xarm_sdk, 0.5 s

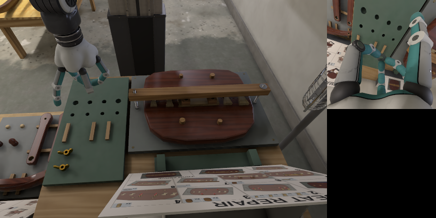R 526 -121 1007, 0 -1 -100, 53 85 -1, 18, tips 0 -17 133, 93 -30 144, 10 14 133, -10 14 133, -90 -29 144. Base. Camera 958 70 1435, -61 4 -79, 6 100 1
arm.set_servo_cartesian([525.9, -120.7, 1006.8, -179.7, 0.5, 148.3])
arm.set_gripper_position(99)
arm.move_thumb(0.0, -17.0, 132.8)
arm.move_index(92.6, -30.4, 144.1)
arm.move_middle(10.1, 14.0, 132.7)
arm.move_ring(-10.3, 13.9, 133.1)
arm.move_little(-89.7, -29.3, 144.5)
base.move(0.0, 0.0, 0.0)

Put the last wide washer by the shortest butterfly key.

arm.set_servo_cartesian([503.9, -8.1, 994.3, -179.8, 0.1, 148.3])
arm.set_gripper_position(19)
arm.move_thumb(0.0, -12.0, 129.4)
arm.move_index(91.9, -29.8, 144.1)
arm.move_middle(8.0, 10.4, 129.8)
arm.move_ring(-7.4, 10.0, 129.6)
arm.move_little(-89.6, -29.1, 144.7)
